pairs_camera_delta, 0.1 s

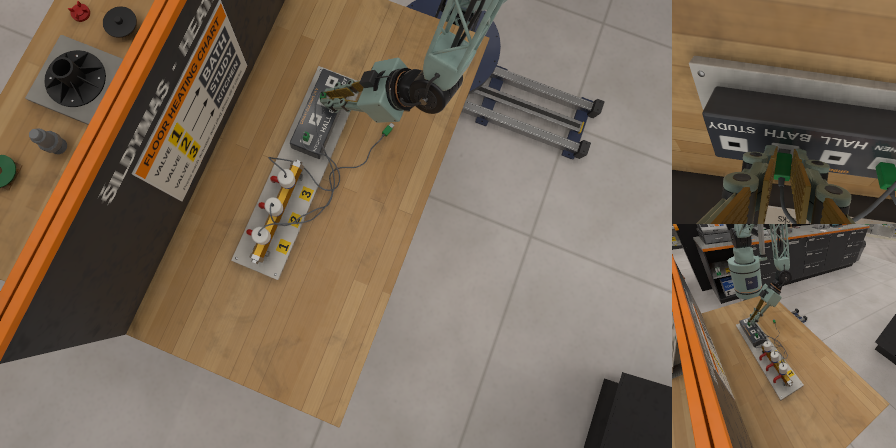R -11 -339 1086, -64 -16 75, -38 91 -14, 17. Camera 1119, 0 -15 -99

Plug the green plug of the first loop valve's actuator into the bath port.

position x=+0 y=+1 z=+7 rotation rx=-0.1 ry=+0.3 rz=+0.0 grip=-10
